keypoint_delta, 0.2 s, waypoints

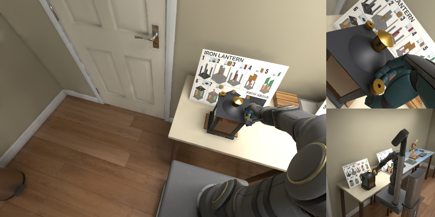R 359 554 316, -1 100 -2, 20 2 98, 33, tips 12 16 105, 20 62 105, 5 62 105. Base. Head 16 56. Camera 747, 0 83 56, 100 0 0

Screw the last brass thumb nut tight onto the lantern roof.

R501498500525501515476499491t500506500i500495500m500495500 B500500500 E500500
